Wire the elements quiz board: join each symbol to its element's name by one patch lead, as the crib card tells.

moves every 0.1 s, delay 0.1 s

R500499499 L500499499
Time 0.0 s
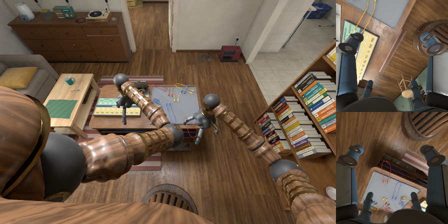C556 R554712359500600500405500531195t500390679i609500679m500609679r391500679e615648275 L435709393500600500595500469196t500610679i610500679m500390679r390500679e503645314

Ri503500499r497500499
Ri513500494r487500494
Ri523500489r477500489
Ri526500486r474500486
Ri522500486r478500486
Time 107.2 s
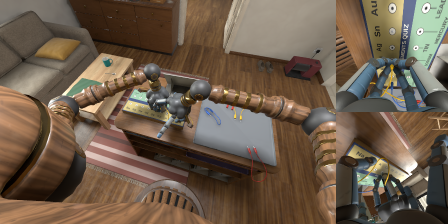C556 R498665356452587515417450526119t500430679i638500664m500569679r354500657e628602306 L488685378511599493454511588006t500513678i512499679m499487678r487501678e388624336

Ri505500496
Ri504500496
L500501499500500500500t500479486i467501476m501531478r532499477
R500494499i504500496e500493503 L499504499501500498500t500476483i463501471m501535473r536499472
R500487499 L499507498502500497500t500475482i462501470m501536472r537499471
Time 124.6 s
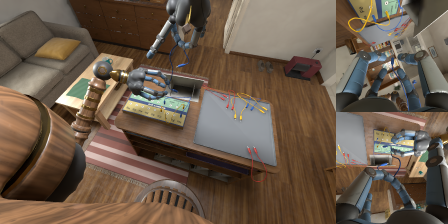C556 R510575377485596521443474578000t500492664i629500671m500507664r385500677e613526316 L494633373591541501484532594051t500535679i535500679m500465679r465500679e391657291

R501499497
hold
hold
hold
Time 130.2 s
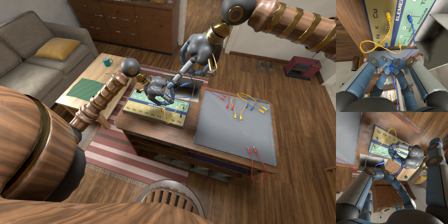C556 R522606373463590523427457553000t500492664i629500671m500507664r385500677e637558306 L503659374557582499457531585005t500512678i514500678m501487679r489500678e389644315

R512526496502493503500e515526487 L501519500500503516500
R511526495503492504500e515527485 L500519500499502516500
R512526495503492504500 L500520499499503516500e511480531
R512525496502493504500 L501520499500503516500
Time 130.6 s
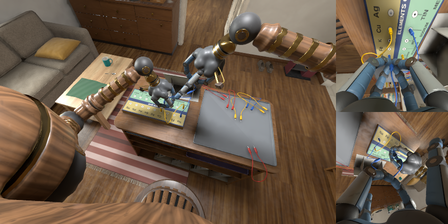C556 R526618371456587521424451542000t500492664i629500671m500507664r385500677e644569299 L502669374535594496454521586005t500512678i514500678m501487679r489500678e392636328

R511525496502493504500 L502519500500503516500t500481488i472500481r527500481
R511526495503493503500 L502516499499502513500
R511525496503493503500 L501512499500502509500
R509522496502493503500 L503514497
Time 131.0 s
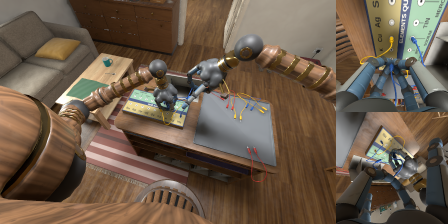C556 R531630370449584519422446531000t500492664i629500671m500507664r385500677e648583292 L501677374516599494454513588005t500512678i514500678m501487679r489500678e397631337

R507518497502494502500 L506517497
R505513497501496501500 L509514496
R503508498501498501500e502505496 L511509495
R502503498e501502498 L512506495
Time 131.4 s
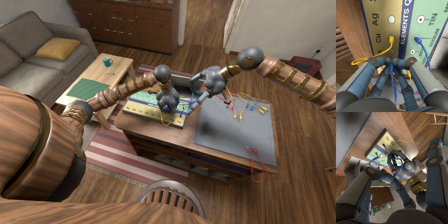C556 R533636369445582517422443525000t500492664i629500671m500507664r385500677e649589288 L505683373515599494455512588005t500512678i514500678m500487679r489500678e401633337

R501500498e499503500 L511503495
Re498501502 L508501496
L505500497
hold
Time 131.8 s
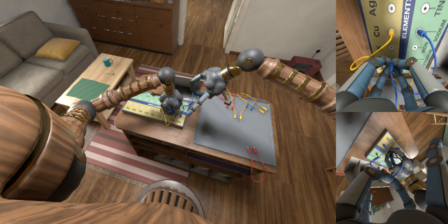C556 R533636369445582517422443525000t500492664i629500671m500507664r385500677e649589288 L509684372515599494455512588005t500512678i514500678m501487679r489500678e403634338

L501499499
hold
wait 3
R499499500 L499499499
hold
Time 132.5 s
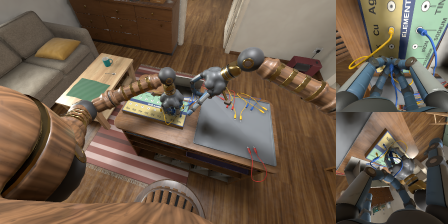C556 R533636369445582517422443525000t500492664i629500671m500507664r385500677e649589288 L509684372515599494455512588005t500512678i514500678m501487679r489500678e403634338

hold
hold
L499500499500500502500
L499501499501500503500
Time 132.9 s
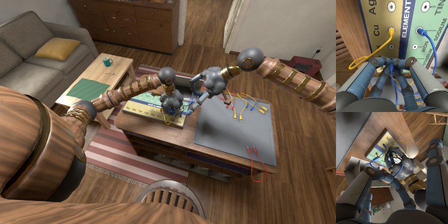C556 R533636369445582517422443525000t500492664i629500671m500507664r385500677e649589288 L509684372515599494455512588005t500512678i514500678m500487679r489500678e404634338

R500500499 L500501499501500502500
L500502499
L499503499
L499503499
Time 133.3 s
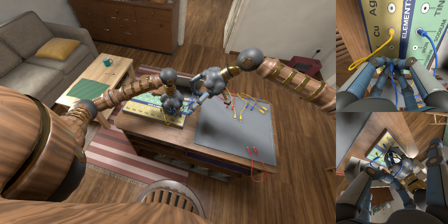C556 R533637370445582517422443525000t500492664i629500671m500507664r385500677e649589288 L509686372512599495454510588005t500512678i514500678m500487679r489500678e404634338

L500503499
L500504500
hold
hold
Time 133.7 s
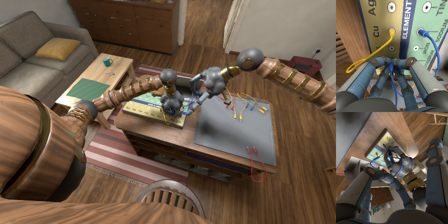C556 R533637370445582518422443525000t500492664i629500671m500507664r385500677e649589289 L509687372513599495454510588005t500512678i514500678m500487679r489500678e404634338

L499501499
hold
hold
L499502499
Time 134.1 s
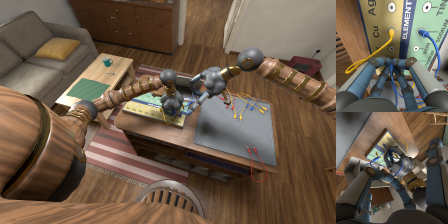C556 R533637370445582517422443525000t500492664i629500671m500507664r385500677e649589289 L509687372513599495454510588005t500512678i514500678m500487679r489500678e404634338

L499503499
L499503499
hold
hold
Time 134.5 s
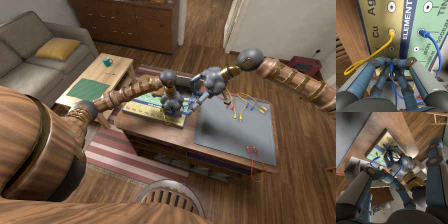C556 R533637370445582517422443525000t500492664i629500671m500507664r385500677e649589288 L509688372513599495454510588005t500512678i514500678m500487679r489500678e404635338

L499502499
L499503499
L499503499
hold
hold
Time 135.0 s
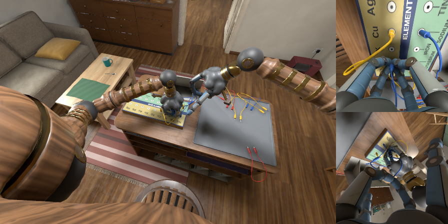C556 R533637370445582518422443525000t500492664i629500671m500507664r385500677e649589289 L509688372513599495454510588005t500512678i514500678m500487679r489500678e404635338

L499504500499500500500t500476483i464500473m500536472r535500473
L499505500499500499500t500475482i463500471m500538470r536500471
L499508499t500474482
L499511499r536500471
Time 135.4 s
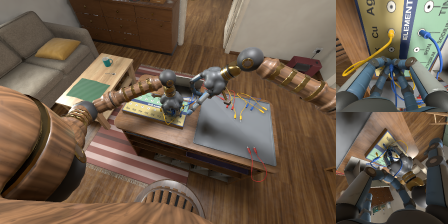C556 R533637370445582518422443525000t500492664i629500671m500507664r385500677e649589289 L509689372514599494455512588005t500512678i514499678m500488678r489500678e404635337

L499510499
hold
L500507499
L500505499
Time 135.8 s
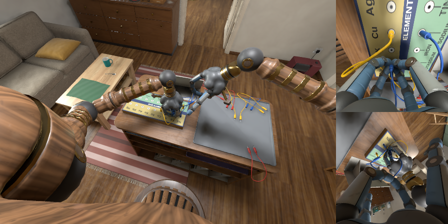C556 R533637370445582518422443525000t500492664i629500671m500507664r385500677e649589289 L509689373514599494455511588005t500511677i514499678m500487678r489500678e404635338

hold
L499505499
hold
hold
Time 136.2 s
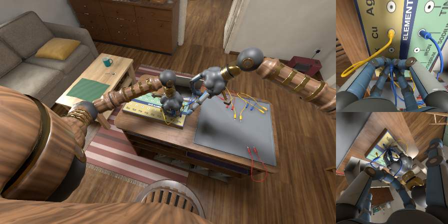C556 R533637370445582518422443525000t500492664i629500671m500507664r385500677e649589289 L509689373514599494454511588005t500511677i514499678m500487678r489500678e404635338

Lt500478485i466501475m500535474r533500475
Lt500489492i481501487m500520486r518500487
Lt500503499i499501498m500500497r498500498
Lt500508501i506501501m500493500r491500501
Lt500509503i507501502m500493501r491500502
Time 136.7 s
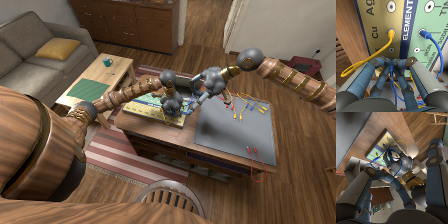C556 R533637370445582518422443525000t500492664i629500671m500507664r385500677e649589289 L509689372514599494455511588008t500513676i514499677m500485678r487500677e404635337

Lt500510504i508502503m501493502r492500502
L499499499t500511505i509502504m500497501r497500501
L499493499t500512505i509502504m501500500
L500491499500500501500t500510504i508501503m500501500r501500500
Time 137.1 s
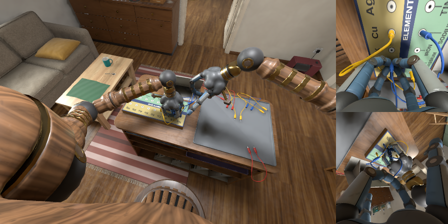C556 R533636370445582518422443525000t500492664i629500671m500507664r385500677e649589289 L509688372514599494454511588020t500519678i519500678m500479679r479500679e404635338

L500494499t500502501i501500500
Lt500496499i497499499
hold
Lt500496499
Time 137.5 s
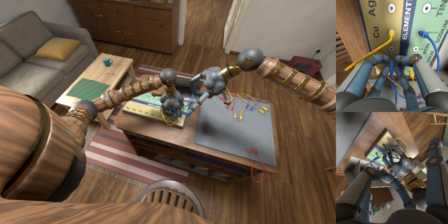C556 R533636370445582517422443525000t500492664i629500671m500507664r385500677e649589288 L509686372513599494454511588023t500523680i522500679m500480679r480500679e404634338

Lt500494499i495500500m500505500r505500500
Lt500494500i495500500
Lt500494500i494500500m500506500r506500500
Lt500495500i494500500m500506500r506500500
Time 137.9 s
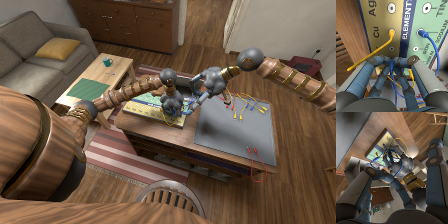C556 R533636370445582517422443525000t500492664i629500671m500507664r385500677e649589288 L509686372513599494454511588013t500516679i517500679m500483679r484500679e404634338

Lt500494500i494500500m500501500r506500500
Lt500496498i494500497m500507497r506500497
Lt500484491i477500486m500524486r523500486
Lt500474482i464500473m500538473r536501473
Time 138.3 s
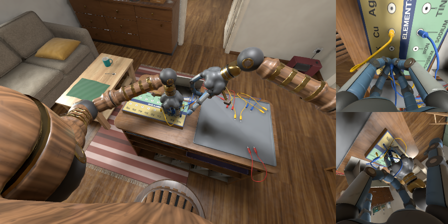C556 R533636370445582517422443525000t500492664i629500671m500507664r385500677e649589288 L509686372513599494454511588008t500513680i514500680m500485680r487499680e404634338

Lt500471480i459500468m500542468r541500468
Lt500471480
hold
hold
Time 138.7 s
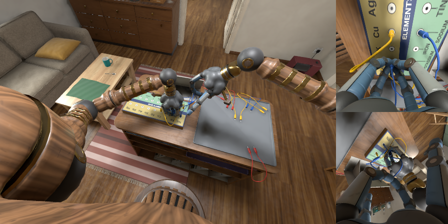C556 R533636370445582517422443525000t500492664i629500671m500507664r385500677e649589288 L509687372513599494454511588005t500511679i513500679m500487679r488499679e404634338

L500500499500500499500
L500502499
L500505499
L500509499
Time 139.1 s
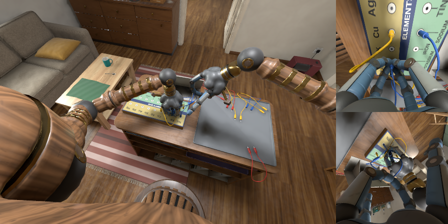C556 R533636370445582518422443525000t500492664i629500671m500507664r385500677e649589289 L509687372513599494454511588005t500511679i513500679m500487679r488499679e404635338

hold
hold
L500504499
L500501499
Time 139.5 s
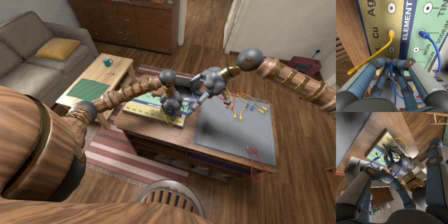C556 R533637370445582518422443525000t500492664i629500671m500507664r385500677e649589289 L509687373514599494454512588005t500511679i512499679m500487679r488499679e404635338

hold
hold
hold
hold
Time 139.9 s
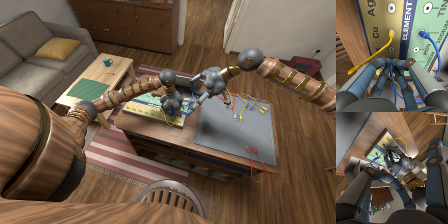C556 R533636370445582517422443525000t500492664i629500671m500507664r385500677e649589289 L509687372513599494454512588005t500511679i513499679m500487680r488499679e404635338

hold
R500499499501498500500 Lt500477483i465501473m500536472r535501473
R500499499502496500500 Lt500495493i486501487m500515487r514501487
R500499499504494499500 Lt500516499i512500498m500489497r487501498
R499499499507491498500 L500500499t500519501i522500500m500479500r477500500
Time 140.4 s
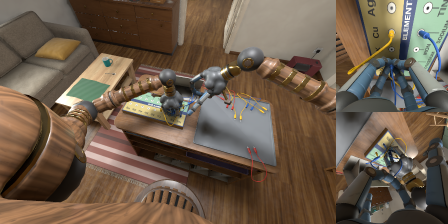C556 R533636370445582517421442520000t500492664i629500671m500507664r385500677e649590288 L509688372513599494454512588007t500513677i513500678m500487678r487500678e404635337

R499499499508488497500 L500494500t500523502i524500502m499476502r475500502
R500499498509486497500 L500490499t500513501i516500502m499483502r483500502
R500499498510486497500e500497501 L499484499t500505500i506500501m500494501r494500501
R500500499510486497500 L499478499500500499500i500500501
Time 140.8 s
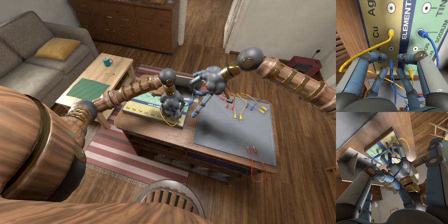C556 R533636369445582517417445497000t500492664i629500671m500507664r385500677e649589288 L509685372514599494454512588051t500535678i535500678m500465678r464500678e404634338

R500500499510485497500 L497475500497500496500m500501501r501500501
R499499499510485497500 L495476502494501492500i499500500r501500500
R500499499510486497500 L494477503492501489500r501500500
R500499499510486496500 L492477504491501488500e489500493
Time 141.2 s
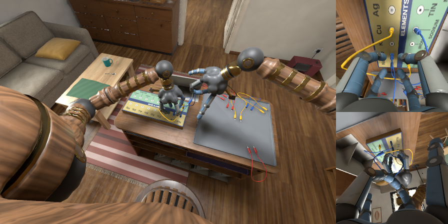C556 R533636370445582517418451469000t500492664i629500671m500507664r385500677e649590288 L507674373522597488457520588051t500535679i535500679m500465679r465500679e400633337

R500499499510486496500 L490477506491501487500
R499499499510485497500 L489479508491502486500
R498499499509485497500e498500503 L487481510491502486500
R497499501509486496500 L485483511491501487500
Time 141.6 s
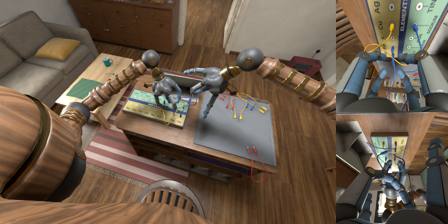C556 R533636370445582517426462444000t500492664i629500671m500507664r385500677e649589289 L504664376540588475465540585050t500535679i535500679m500465679r465500679e395634333

R495498503509486495500 L484485512491501487500
R492497504509485495500 L483487513491501486500
R489495505509485494500e490490516 L482489514491501486500
R488495506508486494500e489486518 L481492514491501487500
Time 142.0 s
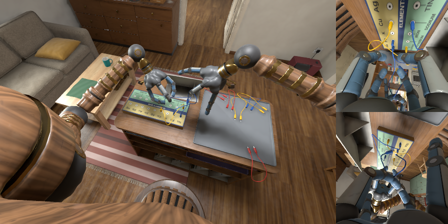C556 R530636371447584516439476424000t500492664i629500671m500507664r385500677e646586294 L497658381557573463476558578050t500535679i535500679m500465679r465500679e394636329

R487495507508485494500 L481495515491501487500
R487495507508485494500 L481497515491501487500
R487494507508485493500 L482500514491501488500e505498505
R487494507508485493500 L484503513492501489500e506497507
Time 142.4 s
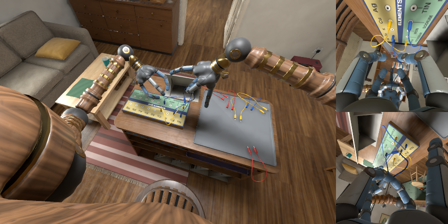C556 R524634375452587515457492410000t500492664i629500671m500507664r385500677e640580302 L489655388570554453491572569050t500535679i535500679m500465679r465500679e395637329

R486495507507484494500 L489506509494501491500e507499506
R487495508507484494500 L495507503496501494500
R487495507507485494500 L499504500
R487494507507485494500
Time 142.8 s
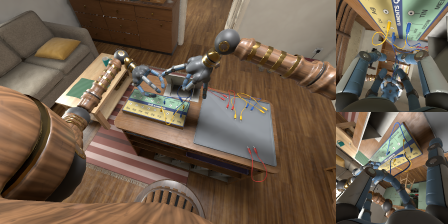C556 R518632379458590513481505402000t500492664i629500671m500507664r385500677e632576310 L484657392575541448501578563050t500535679i535500679m500465679r465500679e397638330

R487494507506484494500
R487494507506484495500e480488516
R487495507505485495500
R489495507505487495500
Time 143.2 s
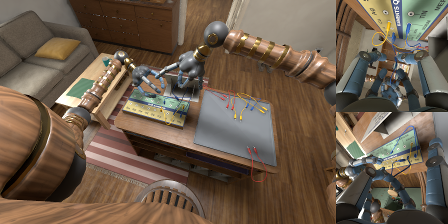C556 R512630383462592512506515401000t500492664i629500671m500507664r385500677e624570316 L484658392575541448501578563050t500535679i535500679m500465679r465500679e397638330

R490496505504489496500
R492496504503491496500
R495497502502493497500
R496497501502496499500
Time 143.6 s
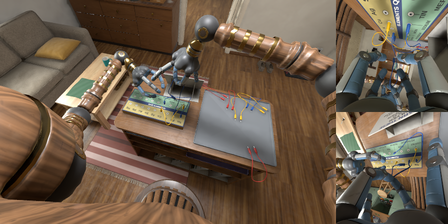C556 R508629385467594510524519405000t500492664i629500671m500507664r385500677e618568320 L485658392575541448501578563050t500535679i535500679m500465679r465500679e397638330

hold
hold
R501499498500500500500
hold
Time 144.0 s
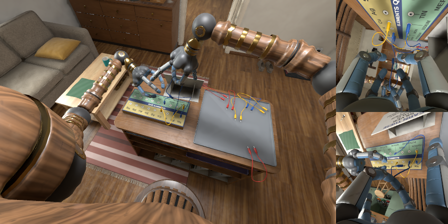C556 R508628386467594511526520405000t500492664i629500671m500507664r385500677e617568321 L485658392575541448501578563050t500535679i535500679m500465679r465500679e397638330

hold
hold
hold
R502499498
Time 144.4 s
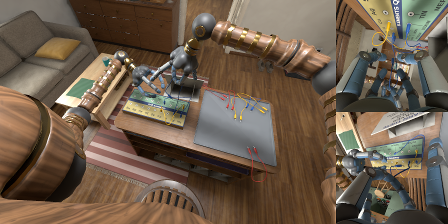C556 R507628386467594510526520405000t500492664i629500671m500507664r385500677e617568321 L485658392575541448501578563050t500535679i535500679m500465679r465500679e397638330

hold
hold
L501498499
hold
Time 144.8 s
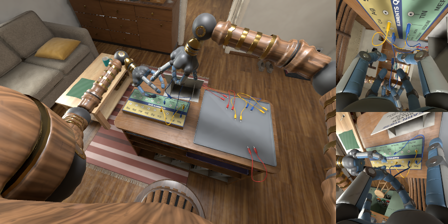C556 R508628386467594510526520405000t500492664i629500671m500507664r385500677e618568320 L485658392575541448501578563050t500535679i535500679m500465679r465500679e397638330

L505499496t500495500i495500500m500506500r505500500
L512499492501499501500
L518498489i495500500r505500500
L521497488501499502500t500497499i495500498m500505498r505500498
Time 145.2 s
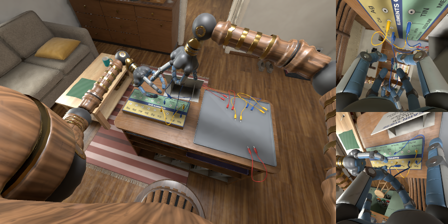C556 R508628386467594510526519405000t500492664i629500671m500507664r385500677e618568320 L488657390575543449500577564042t500531679i531500679m500470679r469500679e398640328

L523498487502499502500t500492496i488500494m500513494r513500494
L523500486502499502500t500499500i498500499m500503499r503500499e504504499
L519500488t500496499i494500498m500507498r506500498
L513499492501499501500t500494497i491500496m500509495r509500496
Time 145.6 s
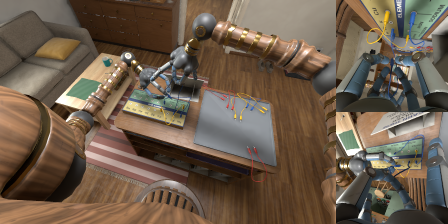C556 R508628386467594510526520405000t500492664i629500671m500507664r385500677e618568321 L498657385574546450497576565029t500526677i524500676m500478676r477500676e400642327

L508499495t500502502i505500503m500494503r495500503
Lt500505503m500491504r492500504
Lm500489505
hold
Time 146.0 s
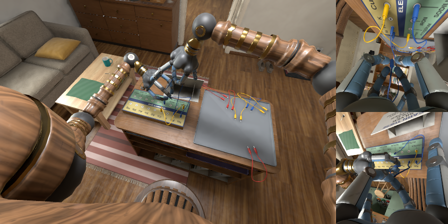C556 R508628386467594510526520405000t500492664i629500671m500507664r385500677e618568321 L500657383574547451496575566034t500528679i526500678m500474678r474500678e400643326

L501499498
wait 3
L501499498
hold
hold
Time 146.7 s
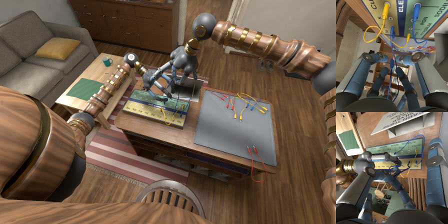C556 R508628386467594510526520405000t500492664i629500671m500507664r385500677e618568321 L501657383574547451496575566038t500529679i528500679m500471679r472500679e400643326

hold
L499500499t500494500i495500500m500505500r505500500
L498501499
Lt500494500i494500500m500505500r505500500
L500499499t500494500i494500500m500506500r505500500
Lt500494500i494500500m500505500r505500500
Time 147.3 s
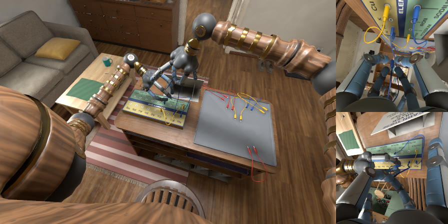C556 R508628386467594510526520405000t500492664i629500671m500507664r385500677e618568321 L500658383574546451496575566027t500522679i523500679m500476679r476500679e400643326

Lt500494500i494500500m500506500r506500500
Lt500494500i494500500m500506500r506500500
Lt500494500i494500500m500506500r506500500
Lt500494499i494500499m500506499r506500499
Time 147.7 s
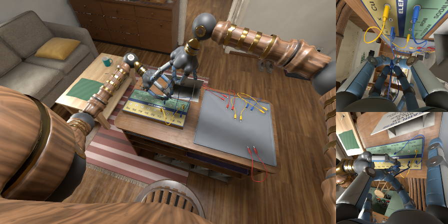C556 R508628386467594510526520405000t500492664i629500671m500507664r385500677e618568321 L500658383574547451496575566012t500515679i517500680m500483680r483500679e400643326

Lt500494499i493500499m500507499r506500499
Lt500499499i498500499m500501499r506500500
Lt500494496i492500495m500509495r507500496
Lt500487491i481500487m500520487r518500488
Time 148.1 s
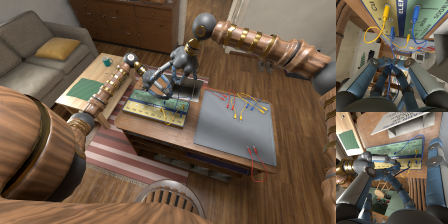C556 R508628386467594510526520405000t500492664i629500671m500507664r385500677e618568321 L500658383574547451496575566009t500513680i515500680m500484680r486500680e400643326

Lt500480487i471500480m500529480r526500480
Lt500482489i474500483m500527483r524500483
Lt500483490r523500485
R501499499
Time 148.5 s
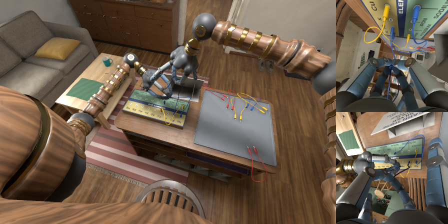C556 R508628386467594510526520405000t500492664i629500671m500507664r385500677e618568321 L500658383574547451496575566006t500511678i513500679m500486679r488500678e400643326

R503500500500499501500 L502500500502500502500
R507503500501499502500 L503501503503500505500
R511507500502500504500 L505503505505500509500
R514511499502500506500 L506506506508500512500
